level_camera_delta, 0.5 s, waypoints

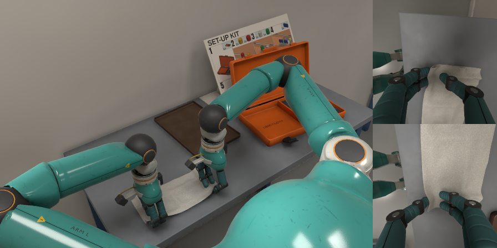R 38 723 670, -1 100 -1, -56 0 83, 17, tips 0 -18 146, 12 16 147, -12 17 147. L -128 721 566, 0 100 1, -56 -1 83, 17, tips 0 18 145, 12 -16 147, -12 -17 147. Base. Camera 744, -3 60 80, 100 5 0

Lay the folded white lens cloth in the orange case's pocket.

R482459499501474499519t500491500i500510500m500510500 L470429501500500500499t500499500m500501500
